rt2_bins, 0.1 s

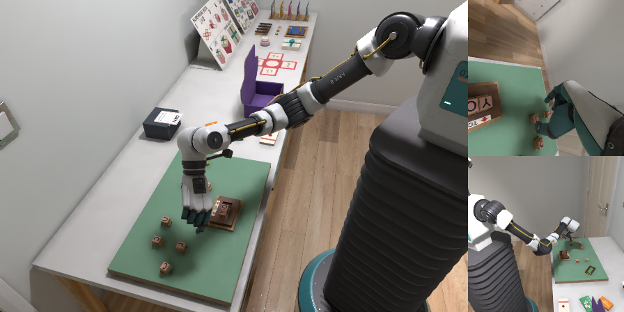R 514 -399 119, 34 -13 -93, 35 94 0, 29, tips 15 17 124, 15 77 125, 6 44 74, -10 41 66, -21 39 59. Base. Camera 778 71 847, -49 -54 -68, -72 70 -4

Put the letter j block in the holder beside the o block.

0 140 129 126 127 128 107 179 128 128 128 128 128 128 128 128 128 128 128 128 128 128 128 128 128 128
